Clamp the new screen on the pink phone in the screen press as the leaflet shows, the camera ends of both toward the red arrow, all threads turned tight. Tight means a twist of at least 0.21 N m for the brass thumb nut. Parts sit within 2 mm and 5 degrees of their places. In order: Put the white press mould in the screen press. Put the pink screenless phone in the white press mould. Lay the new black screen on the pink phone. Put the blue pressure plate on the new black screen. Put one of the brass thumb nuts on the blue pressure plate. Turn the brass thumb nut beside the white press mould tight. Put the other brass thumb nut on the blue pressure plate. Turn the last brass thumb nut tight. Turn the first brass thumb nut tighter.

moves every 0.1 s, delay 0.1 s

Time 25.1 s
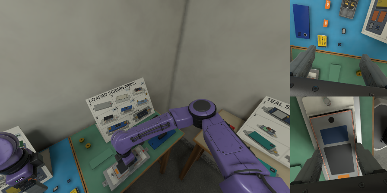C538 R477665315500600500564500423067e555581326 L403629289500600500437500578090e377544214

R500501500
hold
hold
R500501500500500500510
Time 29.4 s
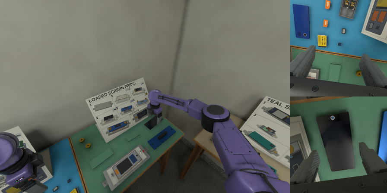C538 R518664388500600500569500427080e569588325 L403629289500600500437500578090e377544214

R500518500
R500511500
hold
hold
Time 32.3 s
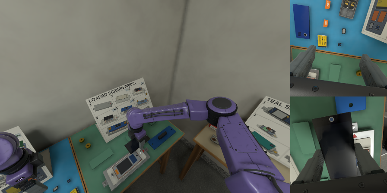C538 R488654334500600500564500423063e567576325 L403629289500600500437500578090e377544214

R470504444e468498502
R478512458
R486521472
R493525485
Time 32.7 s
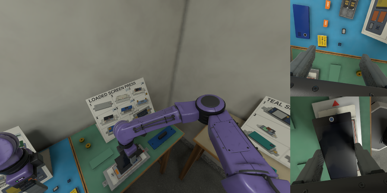C538 R479655318500600501563500423063e558576326 L403629289500600500437500578090e378544215

R497523494
R499516498
hold
hold
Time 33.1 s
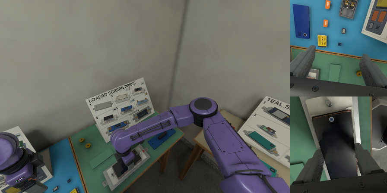C538 R477662315500600500563500422063e556579326 L403629289500600500437500578090e377544214

hold
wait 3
R500501500
R500503500
hold
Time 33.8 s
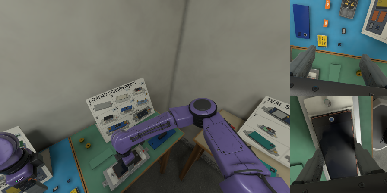C538 R478663315500600500563500423063e556580326 L403629289500600500437500578090e377544214

R501503500
hold
hold
hold
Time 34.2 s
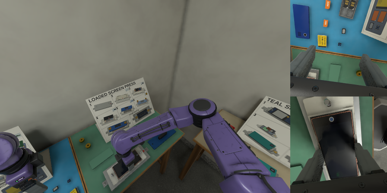C538 R478664315500600500563500423063e556580326 L403629289500600500437500578090e377544214

hold
R500500500499499500500
hold
hold
R500500499
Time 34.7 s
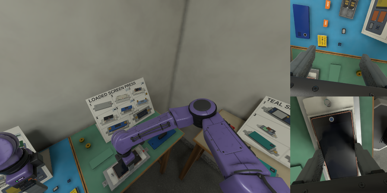C538 R478664315500600500564500423063e556580326 L403629289500600500437500578090e377544214

hold
hold
hold
R500500500500500500510
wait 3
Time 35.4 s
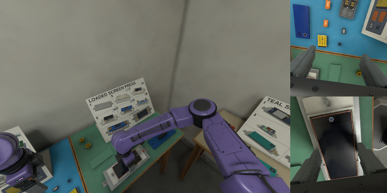C538 R478664315500600500564500423073e556580326 L403629289500600500437500578090e377544214

R500499500
R500495500
R500489500e502497500
R501478501e506491500
R505470504500500500497
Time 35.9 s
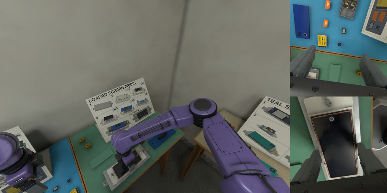C538 R478661315500600500564500423073e556579326 L403629289500600500437500578090e377544214

R518470514
R532476526500500500500
R545485537e551493495
R553493543500501500496e556501492
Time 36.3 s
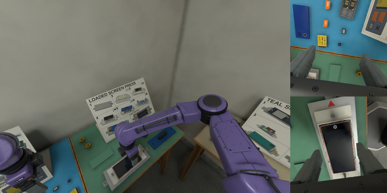C538 R485653321500600500564500423070e566574326 L403629289500600500437500578090e378544215

R556497546e556504489
R557500546e551506487
R557500546500501499500e547506485
R558501546500501499495
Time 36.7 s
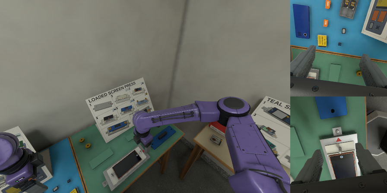C538 R502653335499600500563500422066e583576322 L403630289500600500437500578090e377544214

R558501546
R557501546
R552500542
R545500537500501500500e523505487
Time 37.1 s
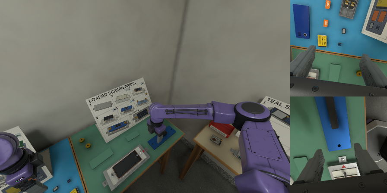C538 R520653349500600500563500422061e594577316 L403629289500600500437500578090e377544214

R534500528
R525500520
R515500511
R508500506
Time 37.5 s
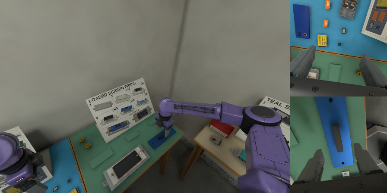C538 R529653357500600499562500422061e598578314 L403629289500600500437500578090e377544214

hold
hold
hold
R500506500e500506500 Le501504498
R500513500
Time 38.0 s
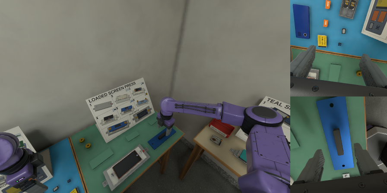C538 R530653358500600500562500422061e599578314 L403629289500600500437500578090e377544214

R500521500
R500525500501500500500
R500527500
R500527500
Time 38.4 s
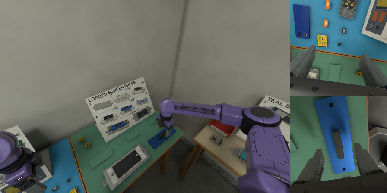C538 R530658358500600500562500422061e598580314 L403628289500600500437500578090e378543214

R500523500
R499519499
R500513499
hold
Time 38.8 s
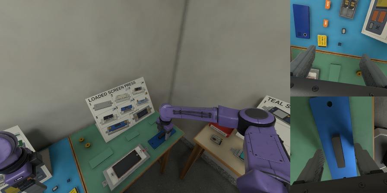C538 R530665357500600500562500422061e597582315 L403628289500600500437500578090e378543214

hold
R500501500500500500460
R500500500500500500460
R500500500500500500460
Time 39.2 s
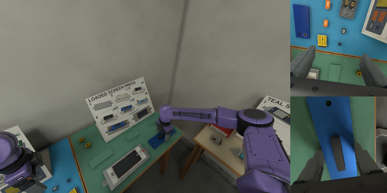C538 R530666357500600500562500422037e597582315 L403628289500600500437500578090e378543214

R500500500500500500486
hold
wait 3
R500492500
R500483500e503498498
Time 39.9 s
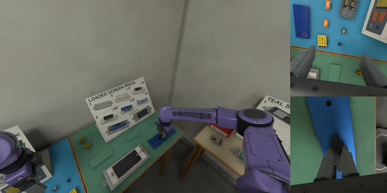C538 R530666357500600500562500422015e597582315 L403628289500600500437500578090e378543214

R498468499
R493458495
R480456484
R466463472
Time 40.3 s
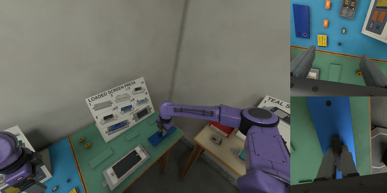C538 R528655356500600501562501421015e598579314 L403628289500600500437500578090e377543214

R453475461e478486512
R445487455e470492516
R442494452e463495518
R441497451e459495518
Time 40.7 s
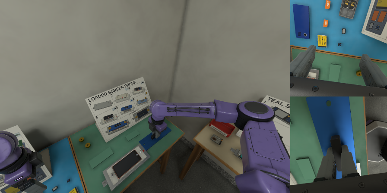C538 R513649344500600501562500422015e590575318 L403628289500600500437500578090e378543214

R441499450499499500500e455493517
R441499450e449494516
R442499450e446495514
R443499452e444495511
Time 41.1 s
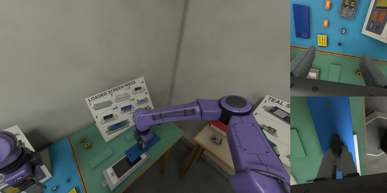C538 R494649329501600500562499422015e575573324 L403628289500600500437500578090e378543214

R448502456500499501500e446496507
R456505463e453500504
R469509474e466506502
R482512485e479508501
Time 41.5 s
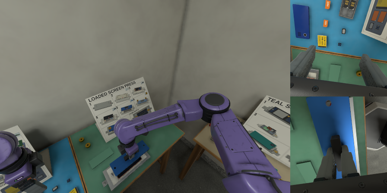C538 R480651317501600500563500422015e560573326 L403628289500600500437500578090e378543214

R492510493
hold
hold
R500500500
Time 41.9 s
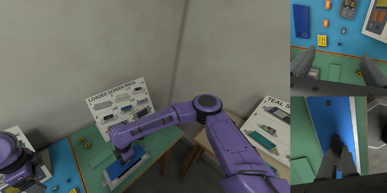C538 R478654315500600500563500422015e557575326 L403628289500600500437500578090e378543214

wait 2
R500500500
R500503500
R500505500
R500506499
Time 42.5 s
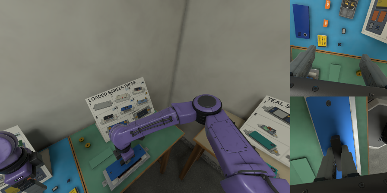C538 R478655315500600500563500422015e557575326 L403628289500600500437500578090e378543214

R500506499
R500507499
R500507500
R500507500
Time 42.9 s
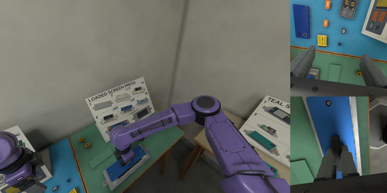C538 R478657315500600500563500422015e557577326 L403628289500600500437500578090e378543214

R500507500
R500506500
hold
hold
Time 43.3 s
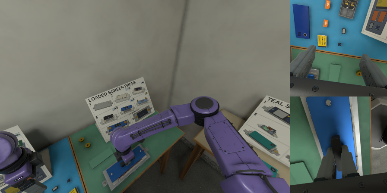C538 R477659315500600500563500423015e556578326 L403628289500600500437500578090e378543214

hold
hold
R501500499500500500528
hold
hold
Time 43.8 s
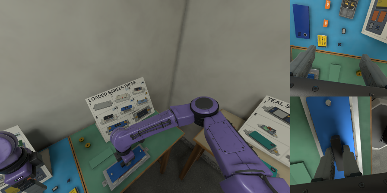C538 R478659315500600500563500423043e556578326 L403628289500600500437500578090e378543214

R500501500
R500500500 L501500501500500500497
R500495500 L505504505
R500489500 L509508511500500500494
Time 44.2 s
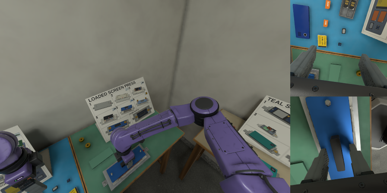C538 R478659315500600500563500422043e556577326 L403628289500600500437500578087e378543215

R502478501e503488499 L516515520
R506469505e511486499 L523521528500500500492
R518465515e524484498 L531528536
R531466526e536483496 L536532542500500500491
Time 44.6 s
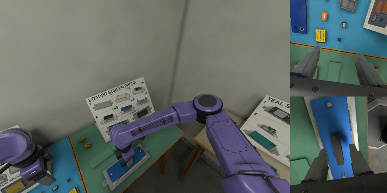C538 R479651316500600500563500422043e560573326 L409634296500600500437500577073e381540228

R543471534e549489494 L540535547
R550475540e552493491 L540536550501501500494
R554479543e554496488 L533535555501501499500
R556480544500500499500e553497485 L522533559501501499500
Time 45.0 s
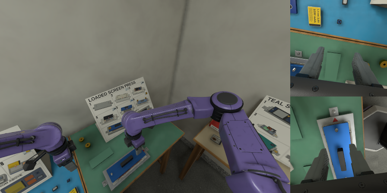C538 R493643327499600500563500422043e575570323 L420645311499600499437500578058e388542250

R556481544e549498483 L503526561
R556481544e544498482 L487519561
R556481545e541500481 L476511555
R556481544e537501481 L472506546501500500497
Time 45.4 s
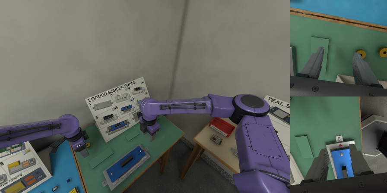C538 R510637341500600500563500423043e590570318 L419652330500600499437501578058e393551264

R555481544e532502482 L476503534501500500497
R554481542 L481502524
R549483538 L488501514
R542485533
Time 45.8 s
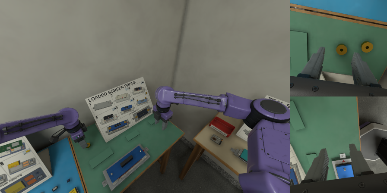C538 R527631354500600500563500423043e599570312 L413653339500600499437501578055e394556268

R532489525
R523492518
R514496511
hold
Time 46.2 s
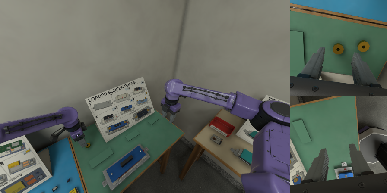C538 R536628361500600500563500423043e602570310 L412653339500600500437500578055e395557268

hold
hold
hold
L502506501
L503513503
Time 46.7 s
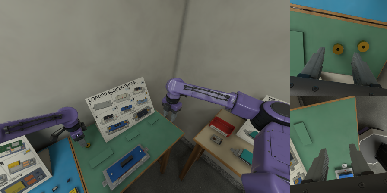C538 R536628362500600500563500423043e602570310 L412653339500600500437500578055e395557269

L505522504
L505527505
L505529504
L503528503501500500500
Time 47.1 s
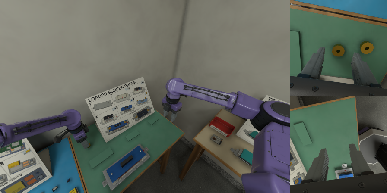C538 R536628362500600500563500423043e602570310 L414660341500600499437500578055e397561272

L502524501
L501520500
L500513500
hold
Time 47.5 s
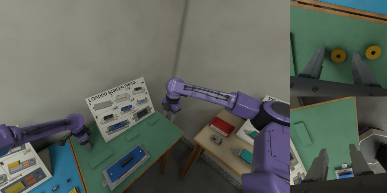C538 R536628362500600500563500423043e602570310 L414667341500600500437500578055e398564274

hold
L500501500500500500464
hold
hold
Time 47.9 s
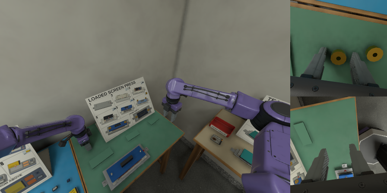C538 R536628362500600500563500423043e602570310 L414668341500600500437500578027e398565274

hold
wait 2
L500492500
L500483500
L500469499e494484490
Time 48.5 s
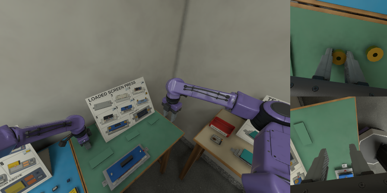C538 R536628362500600500563500423043e602570310 L414667341500600500437500578027e398564273

L503460495
R500499499 L511456483
L520460468
L530472454500498500500
